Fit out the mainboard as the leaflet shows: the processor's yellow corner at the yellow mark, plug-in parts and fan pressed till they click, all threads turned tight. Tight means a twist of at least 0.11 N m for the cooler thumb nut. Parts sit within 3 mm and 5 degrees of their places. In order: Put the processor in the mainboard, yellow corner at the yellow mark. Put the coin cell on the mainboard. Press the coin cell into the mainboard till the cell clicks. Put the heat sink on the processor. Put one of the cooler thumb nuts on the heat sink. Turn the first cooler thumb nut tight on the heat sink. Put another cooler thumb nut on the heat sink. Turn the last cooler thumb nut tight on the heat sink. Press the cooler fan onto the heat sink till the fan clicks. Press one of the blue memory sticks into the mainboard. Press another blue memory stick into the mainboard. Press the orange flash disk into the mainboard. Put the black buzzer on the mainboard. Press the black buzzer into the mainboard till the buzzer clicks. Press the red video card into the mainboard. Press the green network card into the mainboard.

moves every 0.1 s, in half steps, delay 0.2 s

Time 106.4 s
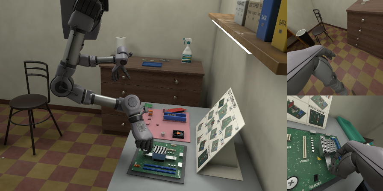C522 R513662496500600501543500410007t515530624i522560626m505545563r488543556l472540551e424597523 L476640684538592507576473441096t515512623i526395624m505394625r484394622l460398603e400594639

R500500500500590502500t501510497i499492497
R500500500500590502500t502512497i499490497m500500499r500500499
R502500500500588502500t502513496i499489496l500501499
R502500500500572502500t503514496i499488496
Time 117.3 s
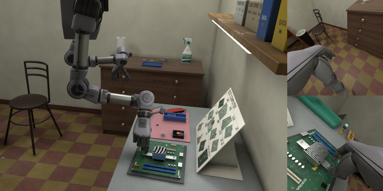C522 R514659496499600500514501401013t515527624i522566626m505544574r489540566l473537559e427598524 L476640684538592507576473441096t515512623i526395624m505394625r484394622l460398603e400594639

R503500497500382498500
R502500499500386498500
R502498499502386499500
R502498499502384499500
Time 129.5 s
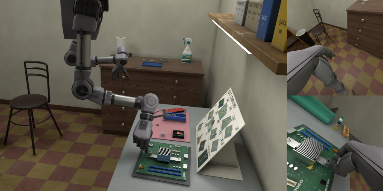C522 R514662495500600500474500403000t517540623i521552624m505544568r489541561l473538555e440601527 L476640684538592507576473441096t515512623i526395624m505394625r484394622l460398603e400594639

Rt501510497i499489496
Rt503526488i498473486m500500497r500500498l500500498
Rt506538478i497462475r500500497
Rt505531484i497469481m500500497r500500497l500500497
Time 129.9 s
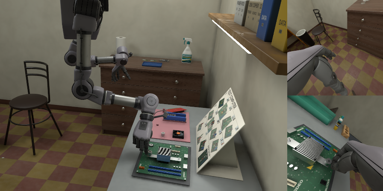C522 R514662495500600500474500403000t515542624i521551626m505544574r489540566l473538559e440601527 L476640684538592507576473441096t515512623i526395624m505394625r484394622l460398603e400594639

R498496500t506519491i498481489m500500497r500500497l500500498
R498488501t505503499i500501500m500500497r500500497l500500498
R496466501t504495503i501508503m500500497r500500497l500500498
R498446500t503492505i501510504m500500497r500500497l500500498
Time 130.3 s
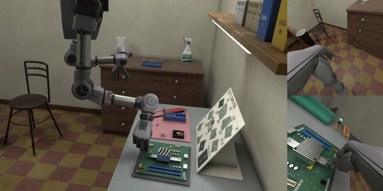C522 R514662495500600500474500403000t510554619i520537619m505545570r489540562l473538556e439601527 L476640684538592507576473441096t515512623i526395624m505394625r484394622l460398603e400594639

R500458500t503493504m500500497r500501497l500500498
R502484500t503494503r500501499l500501499
Rt503495502m500499498
R500500500t502495502m500498499r500500502
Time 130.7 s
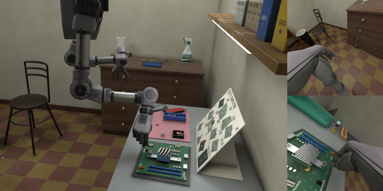C522 R513654495500600500474500403000t510551622i520542621m505546568r488541558l473538554e438600526 L476640684538592507576473441096t515512623i526395624m505394625r484394622l460398603e400594639

Rt499495502i500504502m500498500
Rt497489503i501511504m500498504
Rt497476505i502526507m500500523r500500501l500500501
Rt499456503i505553505m500519546r500500503l500500502
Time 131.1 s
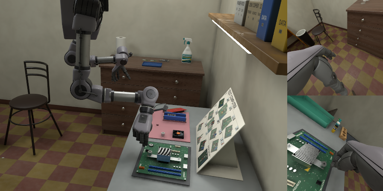C522 R513654496500600500474500403000t509550622i520542621m505545568r488541560l473538554e438600526 L476640684538592507576473441096t515512623i526395624m505394625r484394622l460398603e400594639

Rt502454500i505551500m500551551r500499505l500499504
Rt503461496i503530498m500560533r500499505l500499505
Rt505476496i502515497m500543511
Ri501507498m500520500
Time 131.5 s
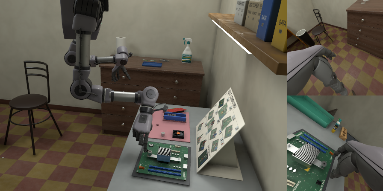C522 R513654496500600500474500403066t508504626i525596627m505574622r489540564l473538557e438600526 L476640684538592507576473441096t515512623i526395624m505394625r484394622l460398603e400594639

Rt503496499
Rt502499500
R502500499500490500500t501507502i499495501m500496500
R509500498500472500500t501511502i499491501m500492500
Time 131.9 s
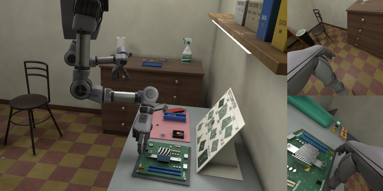C522 R513654496500600500474500403096t513488623i526606624m505606625r489540566l473537559e438600526 L476640684538592507576473441096t515512623i526395624m505394625r484394622l460398603e400594639

R516500496500452500500t501513501i499488501m500489500
R522500495500436500500t501511500i499489500m500489500
R522504495500434500500t501509500i499489500m500489500
R519512497500438500500t500509500i499490500m500489500
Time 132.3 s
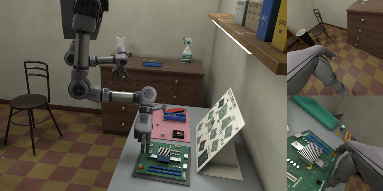C522 R516654495500600500498500400081t514500625i525594626m505596625r489540566l473538559e433600525 L476640684538592507576473441096t515512623i526395624m505394625r484394622l460398603e400594639

R513516497500456498500t500510500i499489500m500489500
R507510498500476498500t500511500i499489500m500489500
Rt500510500i499489500m500489500
Rt500510500i500495500m500489500
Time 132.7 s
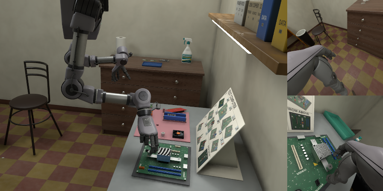C522 R519656494500600500535500406056t515511625i524581626m505583625r489540566l473538560e429598521 L476640684538592507576473441096t515512623i526395624m505394625r484394622l460398603e400594639

Rt500504500i500495500m500495500
Rt500503500i500497500m500496500
Ri500498500m500499500
R500502500t501512497i500494498m500493498r500500499l500500499
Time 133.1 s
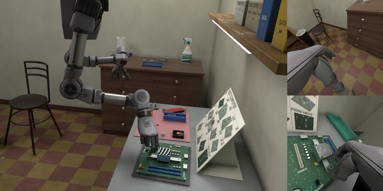C522 R519656494500600500536500407036t515521625i523572626m505572625r489540566l473538560e428598521 L476640684538592507576473441096t515512623i526395624m505394625r484394622l460398603e400594639

R500510500t500502500i500499500m500499500r500500501l500500501
R500518500l500500501
R500524500m500503501r500500501l500500501
R502524500
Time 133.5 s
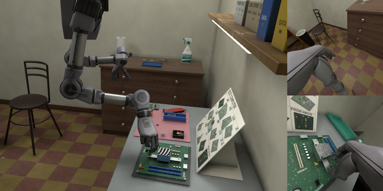C522 R519657494500600500536500407027t515527624i522569625m505568625r489540566l473537560e429598521 L476640684538592507576473441096t515512623i526395624m505394625r484394622l460398603e400594639

R500518500l500500499
R500512500
hold
hold
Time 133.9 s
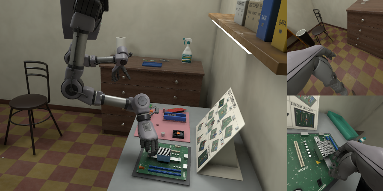C522 R520662494500600500536500407031t515524625i523570626m505570625r489540566l473538560e429598521 L476640684538592507576473441096t515512623i526395624m505394625r484394622l460398603e400594639

hold
hold
hold
R498500501
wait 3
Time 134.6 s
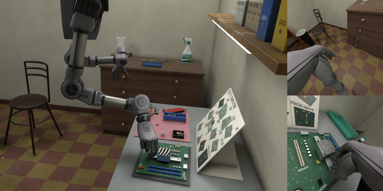C522 R519662494500600500536500407032t515523625i523570626m505570625r489540566l473537559e429598522 L476640684538592507576473441096t515512623i526395624m505394625r484394622l460398603e400594639

Rt500503500i500498500m500498500
Rt500506500i499494500m500495500
Rt500506500
Rt500506500i499494500m500495500
Rt500505500i499494500m500495500
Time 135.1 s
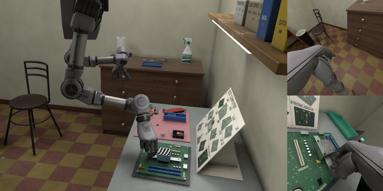C522 R519662494500600500536500407022t515528625i522565626m505566625r489540566l473537559e429598522 L476640684538592507576473441096t515512623i526395624m505394625r484394622l460398603e400594639

Rt500505500i499494500m500495500
Rt500500499i499494500m500495500
Rt500500499i500499499m500495500
Rt500504499i500496499m500499500
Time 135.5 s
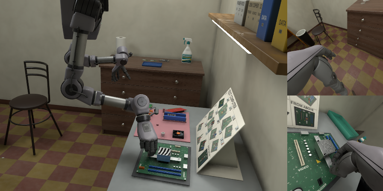C522 R519662494500600500536500407015t515530625i522560626m505560626r489540566l473537559e429598522 L476640684538592507576473441096t515512623i526395624m505394625r484394622l460398603e400594639

Rt501516496i499492497m500496498r500500498l500500499
Rt503527491i499486495m500491495r500500497l500500497
Rt503525491r500500497
Ri499486495r500500497
Rr500500497l500500498
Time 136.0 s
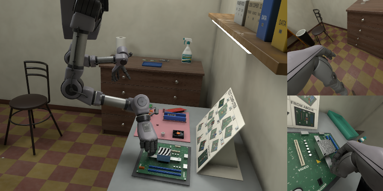C522 R519662494500600500536500407012t515533624i522560626m505559625r489540563l473537557e429598522 L476640684538592507576473441096t515512623i526395624m505394625r484394622l460398603e400594639

Rr500500497l500500498
Rr500500497l500500498
Rr500501497l500501498
R500500500500502500500
R500500500500512500500r500501498l500501498
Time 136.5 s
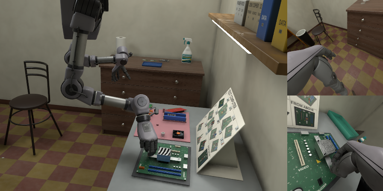C522 R519662494500600500536500407012t515533624i522560626m505559625r489540560l473538554e429598522 L476640684538592507576473441096t515512623i526395624m505394625r484394622l460398603e400594639

R500500500500522500500
R500500500500528500500
R500500498500528500500t504523492m500490495r500501499l500501499
R500500498500518500500t506526490i499485494m500488494
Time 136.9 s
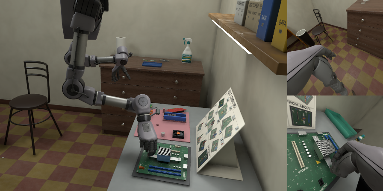C522 R519662494500600500526500404012t513533624i522560626m505560625r488541557l473539552e432599523 L476640684538592507576473441096t515512623i526395624m505394625r484394622l460398603e400594639

Rt507529488i499484494m500487493r500501499l500501499
R498500500t508532486i499483493m500485492r500501499l500501499
Rm500486493
R498500500500502502500t509532486
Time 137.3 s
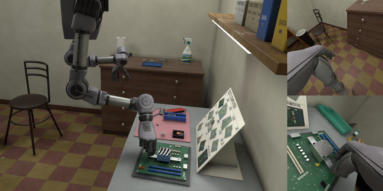C522 R519662494501600500516500401011t512533624i521559626m505559625r488543556l472540551e434600524 L476640684538592507576473441096t515512623i526395624m505394625r484394622l460398603e400594639

R498500500500512502500
R498500500502524500500
R498500500502530500500
R498500500500528500500
R498500500500518500500
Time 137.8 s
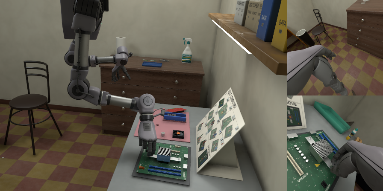C522 R519662494500600500506500400011t512533624i521559626m505559625r488543556l472540551e437600525 L476640684538592507576473441096t515512623i526395624m505394625r484394622l460398603e400594639

R498500500500508500500t512532486
hold
hold
R498500500500504502500t513537482i498480492m500483491
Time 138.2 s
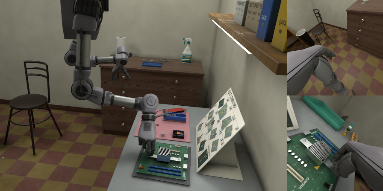C522 R520662494501600500496500400011t511533624i521559626m505560625r488543556l472540551e439600526 L476640684538592507576473441096t515512623i526395624m505394625r484394622l460398603e400594639

R498500500500510502500t512540479i498478491m500481490
R496500499500518500500t507540478m500480489
R496500499500526500500i498479490
R494500500500530502500t499535480m500481490
